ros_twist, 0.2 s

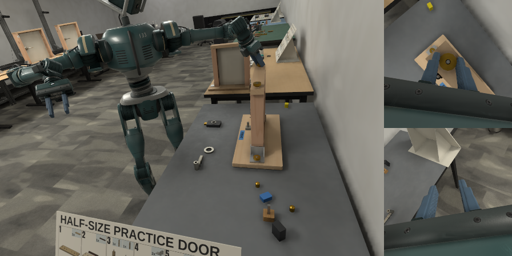R 525 -309 1115, 81 7 -58, 9 -100 0, 38. L 387 549 1083, -3 50 -87, 100 6 0, 29. Base. Camera 1360 -29 1378, -86 18 -48, 28 95 -14

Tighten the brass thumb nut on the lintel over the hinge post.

right_twist: {linear: {x: 0.000, y: 0.000, z: 0.000}, angular: {x: 0.00, y: 0.00, z: 0.00}}
right_gripper: {position: 0.038}
left_twist: {linear: {x: -0.001, y: 0.004, z: 0.000}, angular: {x: -0.03, y: -0.04, z: -1.36}}
left_gripper: {position: 0.023}
cmd_vel: {linear: {x: 0.000, y: 0.000}, angular: {z: 0.00}}
